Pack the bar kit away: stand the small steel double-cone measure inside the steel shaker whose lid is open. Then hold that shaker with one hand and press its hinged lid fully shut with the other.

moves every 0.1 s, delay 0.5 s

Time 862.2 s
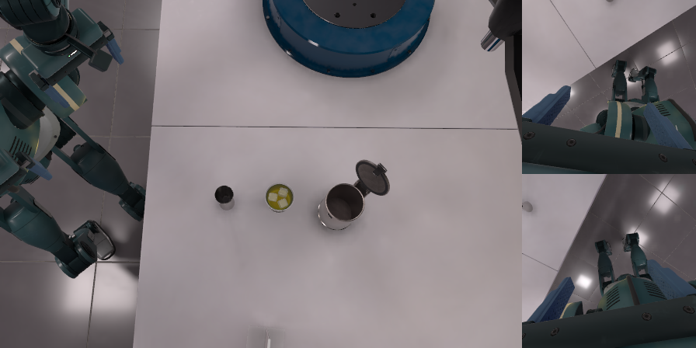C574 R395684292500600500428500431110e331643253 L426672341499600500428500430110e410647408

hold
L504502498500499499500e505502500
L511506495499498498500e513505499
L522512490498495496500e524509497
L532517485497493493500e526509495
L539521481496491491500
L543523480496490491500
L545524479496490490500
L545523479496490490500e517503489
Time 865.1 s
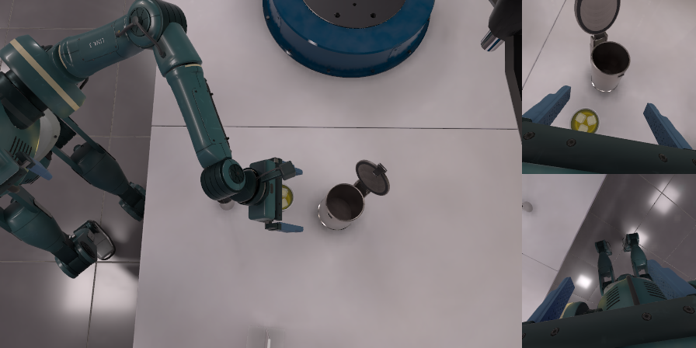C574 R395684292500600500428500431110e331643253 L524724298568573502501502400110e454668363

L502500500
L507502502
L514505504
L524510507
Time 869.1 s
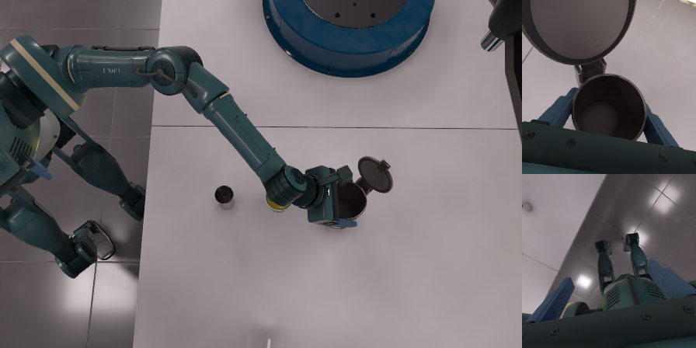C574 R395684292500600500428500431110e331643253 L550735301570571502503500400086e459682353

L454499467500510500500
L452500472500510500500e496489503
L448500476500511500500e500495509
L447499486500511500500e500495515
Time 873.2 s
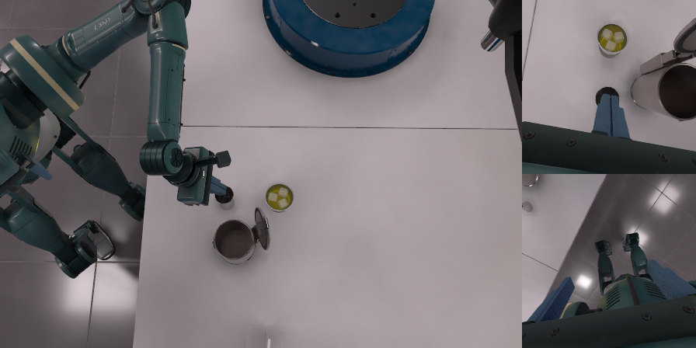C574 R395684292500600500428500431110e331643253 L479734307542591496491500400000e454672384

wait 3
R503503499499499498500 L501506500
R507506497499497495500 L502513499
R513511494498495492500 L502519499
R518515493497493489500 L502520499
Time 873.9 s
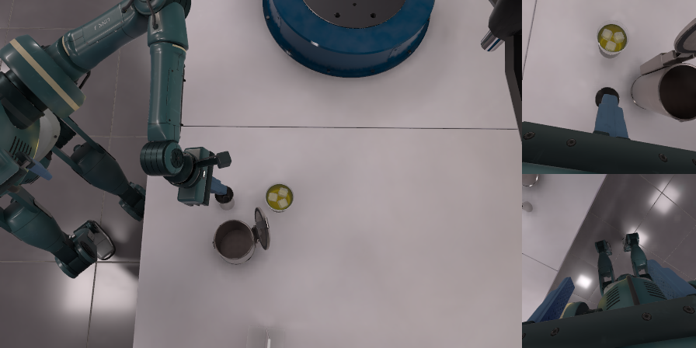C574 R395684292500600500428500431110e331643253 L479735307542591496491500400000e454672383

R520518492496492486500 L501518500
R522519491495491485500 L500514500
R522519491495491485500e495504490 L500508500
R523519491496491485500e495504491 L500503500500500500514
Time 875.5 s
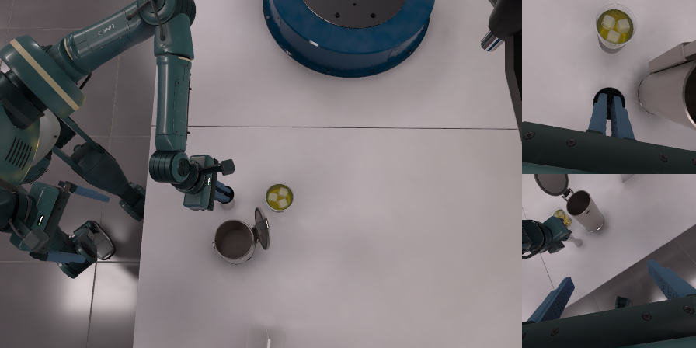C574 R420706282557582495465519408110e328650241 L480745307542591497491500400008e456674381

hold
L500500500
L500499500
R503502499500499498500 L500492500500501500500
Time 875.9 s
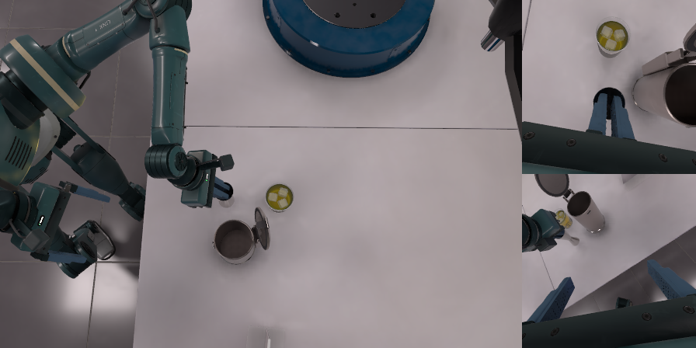C574 R420706282557582495465519408110e328650241 L480738307542591496491500400008e454672383

R507505498499497495500 L500483499500502500500
R511509496498495492500e500501498 L500470498500505500500
R515512494497494490500 L501460496500507500500
R518514494496493488500 L502454492500509500500
R519516493496492486500 L504455484500509500500e495488491
R520517493496491485500 L507463470500509500500e497488477
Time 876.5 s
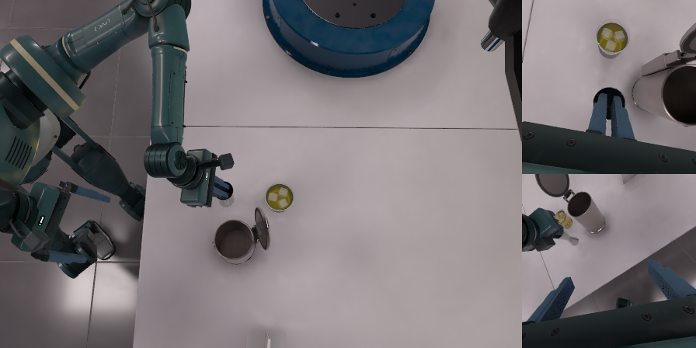C574 R421707282559581495466519408110e329650240 L480735307542591496490500400008e453671383

R519516493496491486500 L510477459500509500500e499489465
R518514494496492488500 L512490455500508499500e500493460
R516512495497493489500 L512497458500506499500e501497461
R512510496498495491500 L509500467500504500500
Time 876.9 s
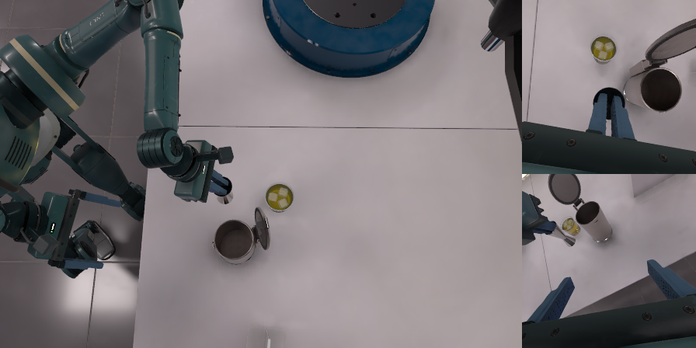C574 R427711280569572497476519405110e329651240 L481721305541591492481500402008e451667384

R507506497498496493500 L506501478499503500500
R503502499 L503501490
L501500498
hold
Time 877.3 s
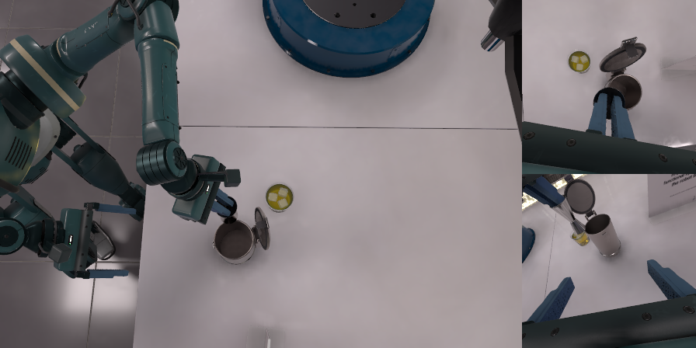C574 R436719277583555504494516402110e334661232 L485709288540591487468500405008e450663367

R500500500
L500501500
R503503499500499498500 L499507500
R506505498499497496500 L499516501
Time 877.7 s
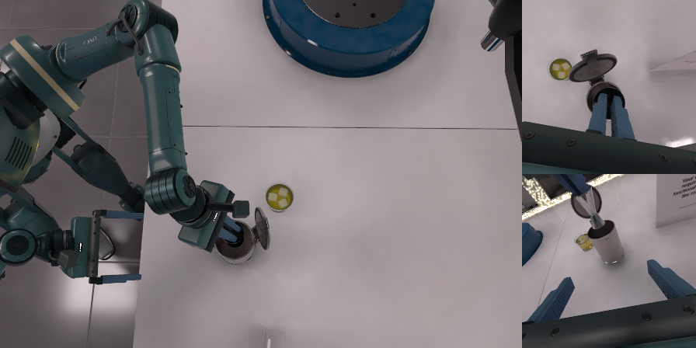C574 R439721276587549507500515401110e336666229 L488710280539591485464500407009e450663361

R511509496498495492500 L500527500
R514513495497493489500 L501536500
R516516495496492488500e505552479 L502542499
R516515496496492487500e502571478 L503542498e509515497
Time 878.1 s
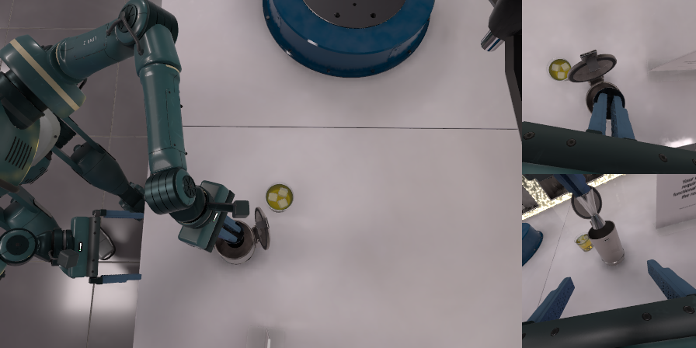C574 R439721276587548507500514401110e336666229 L488710280539591485464500407009e450663362

R515515496496493488500e497589481 L503539499e509515496
R513514494497494489500e493592491 L503534499e507513496
R510512494497494490500e493573500 L502528500
R507509496498496493500e493549503 L501521500
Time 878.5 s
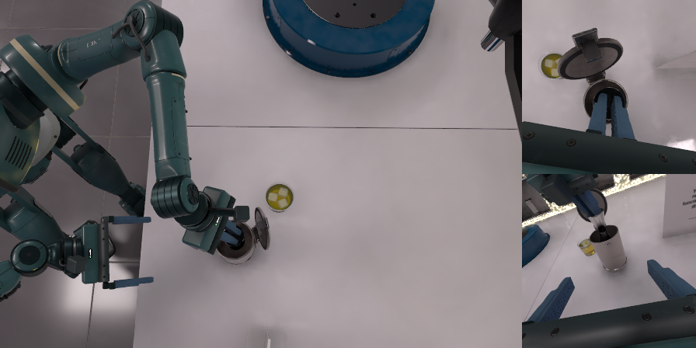C574 R445726274592536514512509401110e338684221 L488725280539591485464500407009e453667362

R505504498499498496500e497528504 L500514500
R502502500500499498500e499512502 L499511500
L500508500
hold
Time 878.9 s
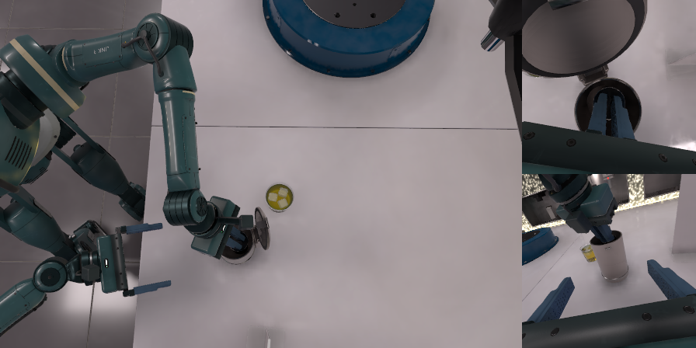C574 R451732272595521522523502403110e337718216 L489740279539591485464500407009e456673360

hold
hold
L500501500500500500495
hold
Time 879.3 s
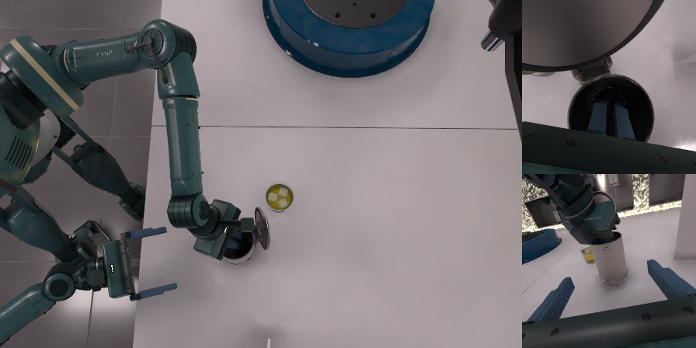C574 R452733271595517524525500403110e336725217 L489745279540591485464500407009e457675359

hold
hold
L500498500
L500492500
L500483500
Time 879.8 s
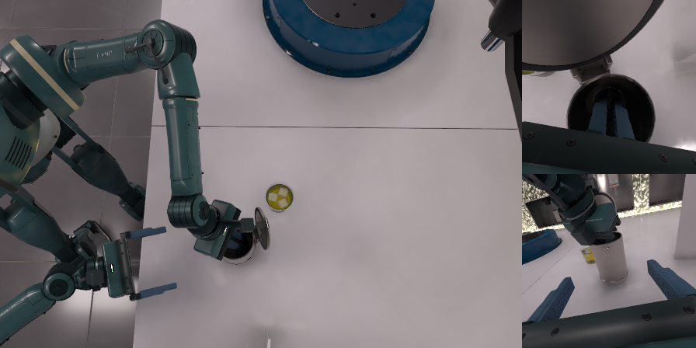C574 R452733272595517524525500403110e336725217 L489745279540591485464500407000e457675359

L500473500
R501500500 L500465500
R507501502e506505504 L500456500
R514502504e512511509 L500450500
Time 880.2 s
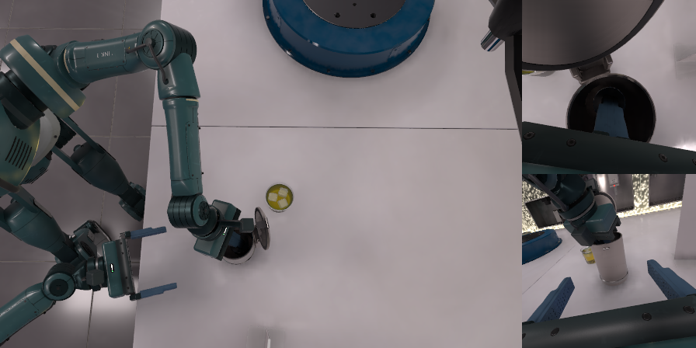C574 R452733272595517524525500403110e336725217 L489745279540591485464500407000e457674359

R524504507e520515515 L500449500
R533506509e527517521 L500450500
R540508511e533517527 L500452500
R541507511e533511528 L500456500
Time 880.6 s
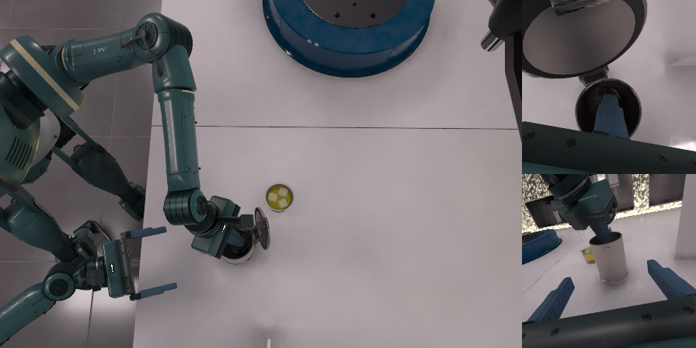C574 R452733272595517524525500403110e337726218 L489732279540591485464500407000e454669361

R537506511e529503525 L500468500
R532506508e525497522 L500481500e498497496
R529506507e523494520 L501491500e500501498
R527505506e521493519
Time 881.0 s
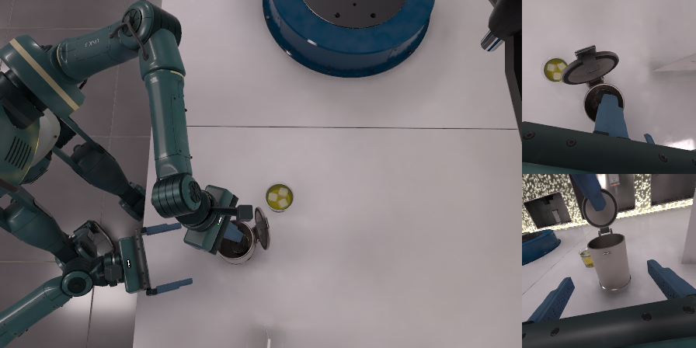C574 R462735274595517524525500403110e344731223 L489713279539591484464500407000e451664361

R521503505e516493516
R515502504e512494512
R507501502e506497506
R502501500e502500502
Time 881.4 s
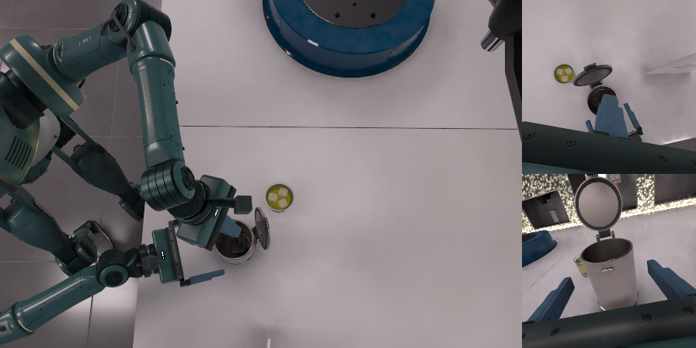C574 R478737279595517524525500403110e357732234 L489699279539591485464499407000e448660360

hold
hold
R500500500500500500460 L508500503
R500500500500500500460 L518500506
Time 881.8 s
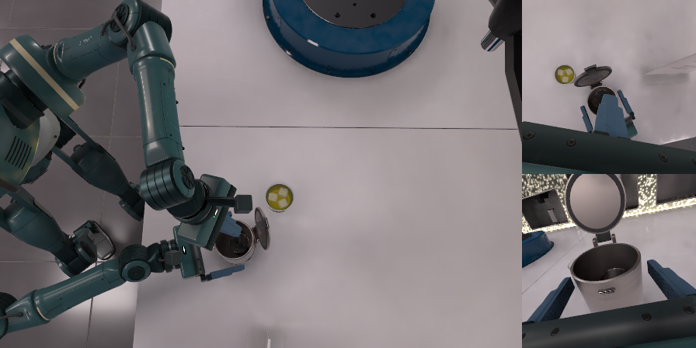C574 R488739281595517524525500403110e365729241 L489698279539591485464500407000e448661359

R500500500500500500460 L531500510
R500500500500500500460 L541500512
R500500500500500500460 L545500514
R500500500500500500460 L545503514
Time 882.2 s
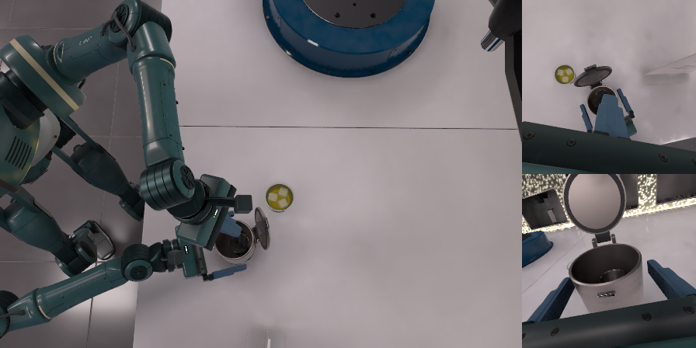C574 R488739281596517524524500403110e365729241 L489698279539591485464500407000e449661359

R500500501500500500490 L533514510
R500500500500500500490 L519524505e509514502
R500500501500500500490 L508526502e508512506
L501521500e505508506
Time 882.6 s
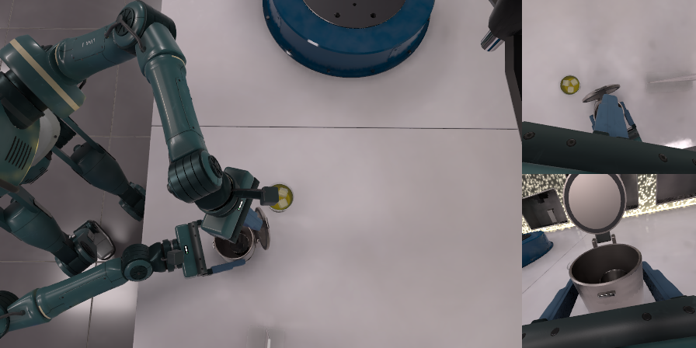C574 R488739281596517524524500403084e364729241 L501698283539591485464500407000e450663359

L492510499
L482501496
L471496493
L462496491
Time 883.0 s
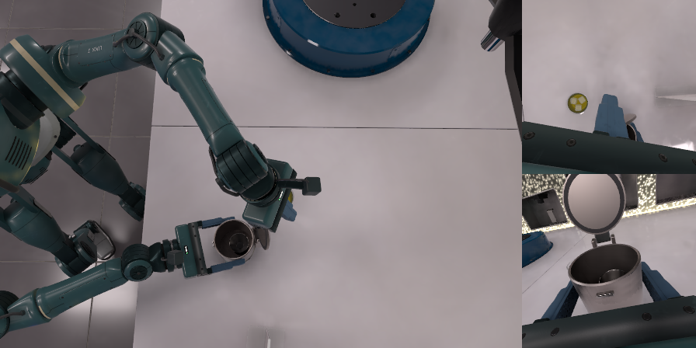C574 R488739281596517524524500403084e364730241 L516705287539591485464500407000e454670358

L459501490
L459508490e497494504
L463517491e500498502
L467524492
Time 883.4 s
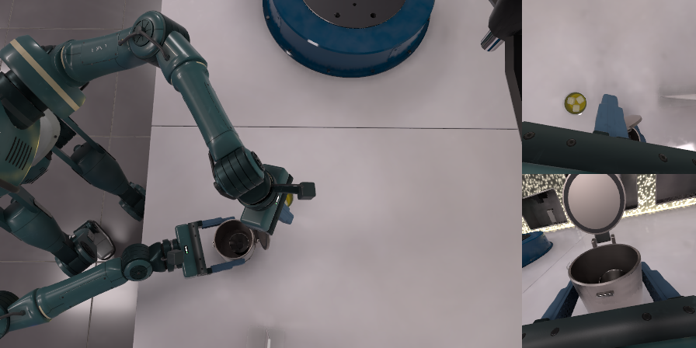C574 R488739281596517524524500403084e364730241 L511709286539591485464500407000e454668361

L472531493
R500500500 L479533495
L487529497
L494522499
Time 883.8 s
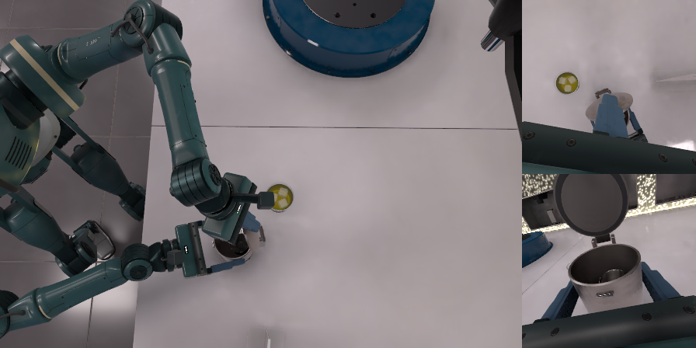C574 R488739281596517524524500403084e364730241 L494710282540590485464500407000e452665363

L497517499
L499513500e504507498
L499508500
L500508500501500501500
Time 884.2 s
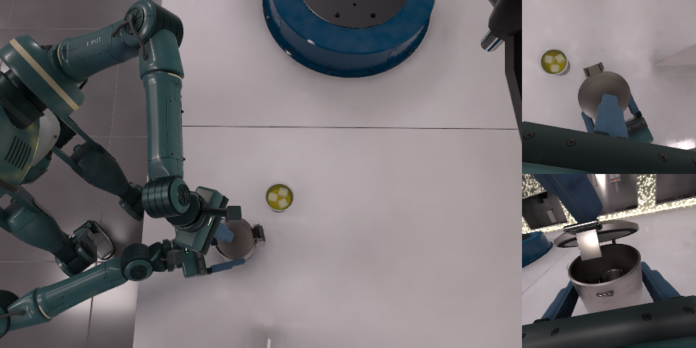C574 R488739281596517524524500403084e364730241 L483723279540590485464500407000e453666362

hold
hold
R500500500500500500526 L500499500
L499488500501500501540
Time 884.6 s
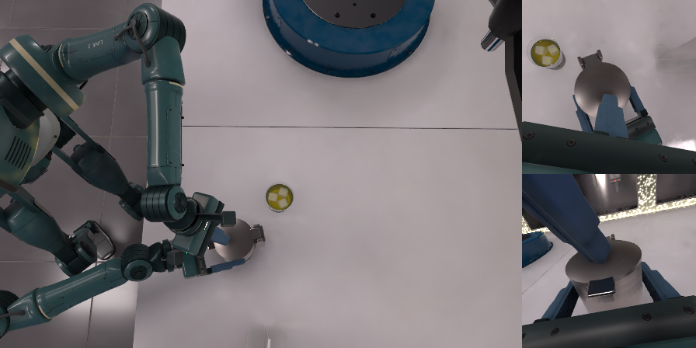C574 R488739281596517524524500403084e364730241 L482728279540590484464500407000e454668362

L499470501500500501540
L498454501500500500540
R494499498 L497447501500500500540e490486501
R487498496 L497446501500500500540e491487499
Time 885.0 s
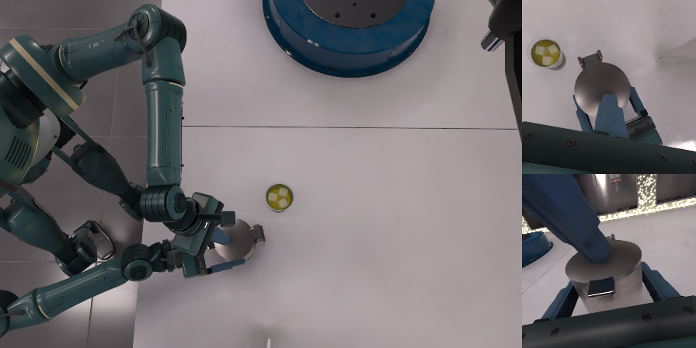C574 R488739281596517524524500403084e364730241 L482728279541590485464500407000e454668362

R477496494 L497448501500500500540e494492497
R468494493 L497452501500500500540e494493494
R465495491 L498464501500500500540e496496494
R466494491 L499475501500500500540e500501494
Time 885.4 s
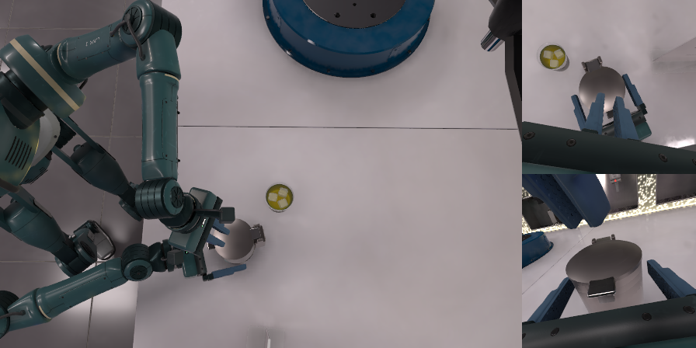C574 R487739281596517524524500403110e364730240 L481714279540591485465500407024e450662362

R474496494 L500489501501500500540e502503496
R484497496 L501498500500500500537
R492498498 L500501500500500499500
hold
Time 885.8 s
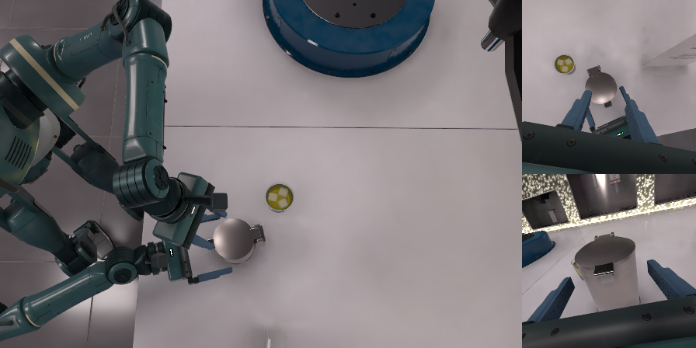C574 R478737279596517524524500403110e357733234 L480695280539591485465500406055e448660361

L500500500
hold
hold
hold
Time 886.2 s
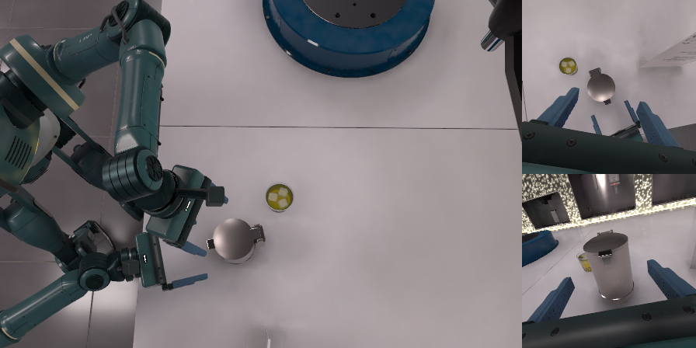C574 R466735276596517524524500403110e348735227 L480688280539591485464500407096e448660359

hold
hold
hold
hold
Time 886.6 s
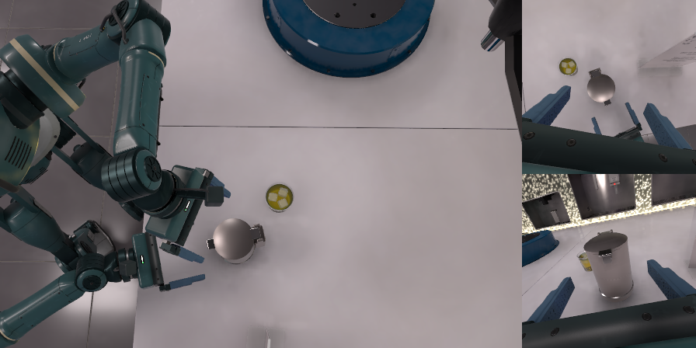C574 R466735276596517524524500403110e347735227 L480688280540591485464500407110e448660359

hold
hold
hold
hold
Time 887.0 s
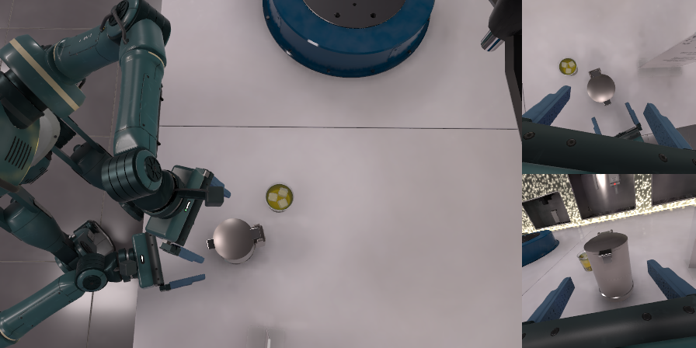C574 R466735276596517524524500403110e348735227 L480688280540591485464500407110e448660359

hold
hold
hold
hold
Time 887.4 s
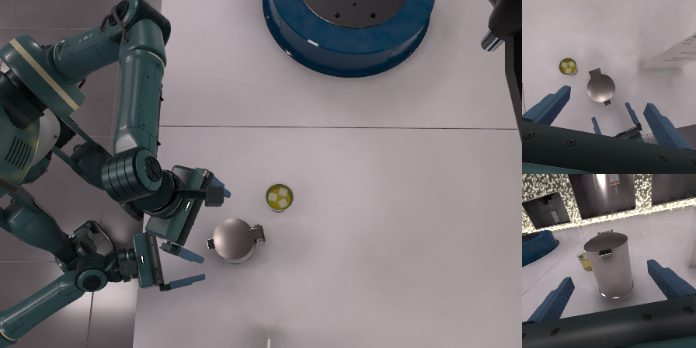C574 R466735276596517524524500403110e348735227 L480688280540591485464500407110e448660359

done
